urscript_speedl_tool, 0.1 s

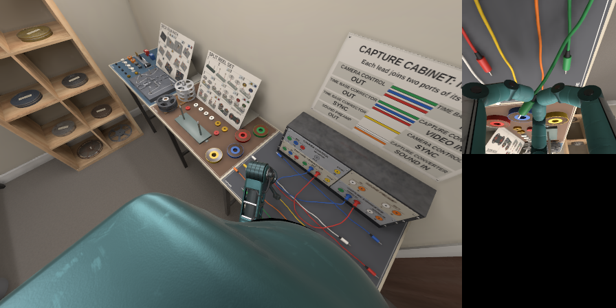R 99 695 313, -23 93 29, -97 -21 -13, 4, tips 0 -17 136, 5 3 136, -7 4 137. Base. Camera 1614, 0 84 55, 100 0 0

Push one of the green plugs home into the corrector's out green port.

speedl(in_tool([-0.086, -0.228, -0.052, -0.23, -0.81, 1.20]), a=5)
rq_move(255)
set_thumb([0.000, 0.000, 0.000])
set_index([0.000, 0.000, 0.000])
set_middle([0.000, 0.000, 0.000])
set_base([0.000, 0.000, 0.00])
